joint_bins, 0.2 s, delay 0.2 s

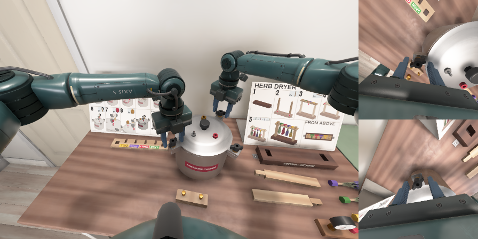R joints 97 28 -106 64 101 -82 82, 588 -208 193, 0 0 -100, -74 -67 0, 48. L joints 94 14 -95 92 -86 85 -82, 438 -2 194, 0 0 -100, 35 -94 0, 48. Torso joints 483. Base. Camera 114 -5 569, 75 -4 -65, -6 -100 0

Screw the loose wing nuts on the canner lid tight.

124 129 136 128 122 125 39 112 129 128 127 128 129 127 217 112 128 128 128 128
